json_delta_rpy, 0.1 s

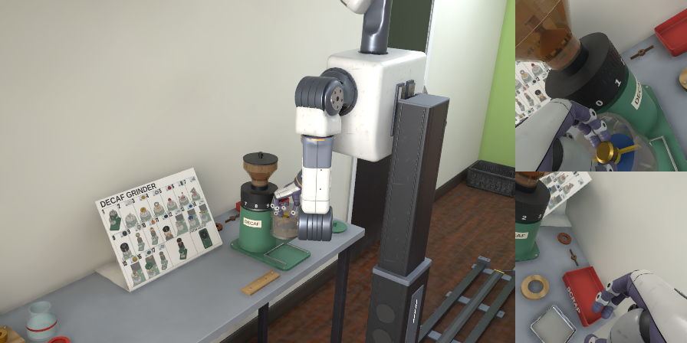R 437 -371 291, 0 0 -100, 82 57 0, 26, tips 15 26 124, 24 67 125, 7 67 125, -10 40 66, -21 39 60. L 327 -24 168, -1 -1 -100, -97 -25 1, 23, tips 15 -28 124, 24 -67 125, 6 -66 125, -10 -40 66, -21 -39 60. Base. Camera -642 1353 961, 58 -73 -36, -77 -63 3

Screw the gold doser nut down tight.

{"left": {"position": {"x": 0.9, "y": 0.9, "z": 0.6}, "grip": 0.19, "thumb": {"thumb_x": 0.7, "thumb_y": 3.5, "thumb_z": 0.1}, "index": {"index_x": -1.0, "index_y": 1.7, "index_z": 1.0}, "middle": {"middle_x": 0.0, "middle_y": 1.9, "middle_z": 0.0}}}
